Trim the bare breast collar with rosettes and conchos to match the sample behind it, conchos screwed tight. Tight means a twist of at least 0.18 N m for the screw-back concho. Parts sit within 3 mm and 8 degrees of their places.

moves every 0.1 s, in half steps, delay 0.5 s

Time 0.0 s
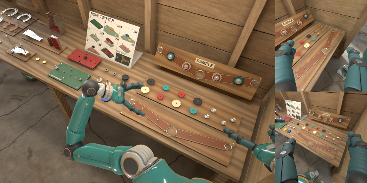C553 R590658322494550587600505504127t500425646i512574647m488574647e651663236 L501696382587549509506508400126t500575645i512426647m488426647e426724333

hold
B500501500
B499503500
B497505500
B496508500
B495512500
B494515500
B493517500
B492519500
B491521500
B490524500
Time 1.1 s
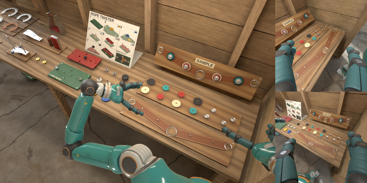C553 R588658323494550587600505504127t500425646i512574647m488574647e649663237 L499696383587549509506508400126t500575645i512426647m488426647e424724334

B489526500
B488528500
B487530500
B486532500
B485534500
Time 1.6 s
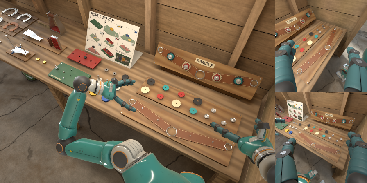C553 R579658328494550587600505504127t500425646i512574647m488574647e640663242 L490696389587549509506508400126t500575645i512426647m488426647e415724339

B485535501
B485536501
B484537500
B483539500
B483539500
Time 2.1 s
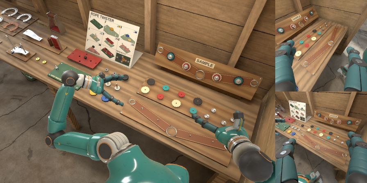C553 R564658336494550587600505504127t500425646i512574647m488574647e625663251 L475696397587549509506508400126t500575645i512426647m488426647e400724348

B483539500
B483540500
B483540500
B483540500
B483539500
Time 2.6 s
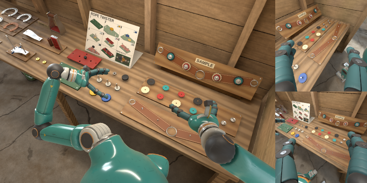C553 R545658347494550587600505504127t500425646i512574647m488574647e606663262 L456696408587549509506508401126t500575645i512426647m488426647e381724358

B484539500
B484538500
B484537500
B485536500
B485535500
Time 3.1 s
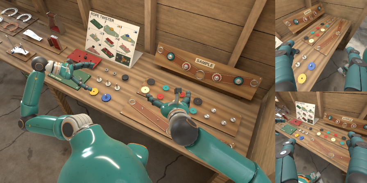C553 R525658359494550587600505504127t500425646i512574647m488574647e586663273 L436696420587549509506508400126t500575645i512426647m488426647e361724370

B486533501
B486531501
B487530500
B488528500
B489526500
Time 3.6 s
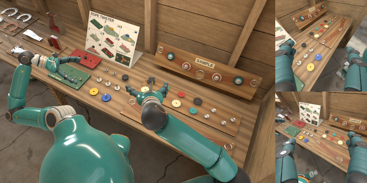C553 R505658370494550587600505504127t500425646i512574647m488574647e566663284 L416696431587549509506508401126t500575645i512426647m488426647e341724381

B490523500
B491521500
B492519500
B493516500
B494513500
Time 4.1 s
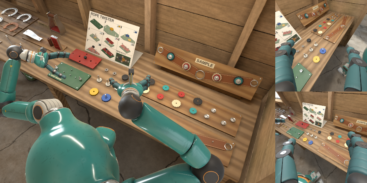C553 R489658379494550587600505504127t500425646i512574647m488574647e550663294 L400696440587549509506508401126t500575645i512426647m488426647e325724390

B496511500
B497508500
B498505500
hold
hold
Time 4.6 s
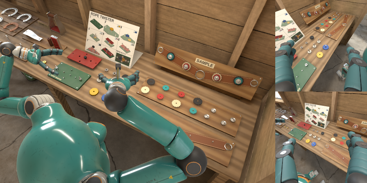C553 R478658385494550587600505504127t500425646i512574647m488574647e540663299 L389696446587549509506508401126t500575645i512426647m488426647e315724396

hold
hold
hold
hold
hold
